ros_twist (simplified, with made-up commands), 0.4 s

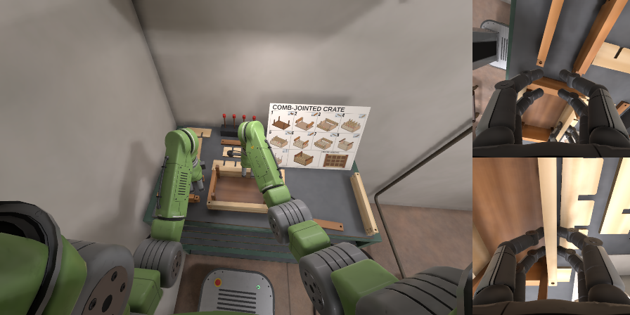R 555 -3 65, 0 -1 -100, 100 1 0, 12, tips 18 -14 146, 18 13 146, -18 14 146, -18 -14 146. L 442 197 127, 1 0 -100, 95 30 1, 24, tips 19 20 147, 18 -20 147, -18 -21 146, -18 20 146. Base. Head 6 54. Camera 106 8 799, 58 6 -81, 10 -100 0

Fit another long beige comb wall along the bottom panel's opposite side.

right_twist: {linear: {x: 0.000, y: 0.007, z: 0.002}, angular: {x: -0.02, y: 0.01, z: 0.00}}
right_gripper: {position: 0.000}
right_thumb: {thumb_x: 0.000, thumb_y: 0.000, thumb_z: 0.000}
right_index: {index_x: 0.000, index_y: 0.000, index_z: 0.000}
right_middle: {middle_x: 0.000, middle_y: 0.000, middle_z: 0.000}
right_ring: {ring_x: 0.000, ring_y: 0.000, ring_z: 0.000}
left_twist: {linear: {x: 0.000, y: 0.000, z: 0.000}, angular: {x: 0.00, y: 0.00, z: 0.00}}
left_gripper: {position: 0.024}
left_thumb: {thumb_x: 0.000, thumb_y: 0.000, thumb_z: 0.000}
left_index: {index_x: 0.000, index_y: 0.000, index_z: 0.000}
left_middle: {middle_x: 0.000, middle_y: 0.000, middle_z: 0.000}
left_ring: {ring_x: 0.000, ring_y: 0.000, ring_z: 0.000}
cmd_vel: {linear: {x: 0.000, y: 0.000}, angular: {z: 0.000}}
head: {pan: 0.00, tilt: 0.00}
